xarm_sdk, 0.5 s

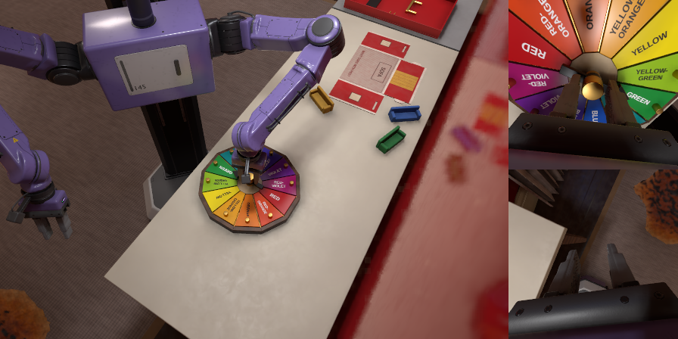R 487 -341 154, 38 -9 -92, -22 -97 0, 41. L 408 203 72, -1 0 -100, -53 -85 0, 38. Base. Camera 981 53 1029, -52 15 -84, 27 96 0
right.set_servo_cartesian([487.2, -340.7, 154.3, -179.9, -22.9, -12.9])
right.set_gripper_position(369)
left.set_servo_cartesian([408.2, 202.9, 71.8, 179.8, 0.3, -31.8])
left.set_gripper_position(343)
base.move(0.0, 0.0, 0.0)

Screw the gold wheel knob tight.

right.set_servo_cartesian([487.2, -340.7, 154.2, -179.9, -22.9, -12.9])
left.set_servo_cartesian([408.0, 203.0, 71.8, 180.3, 0.2, 40.4])
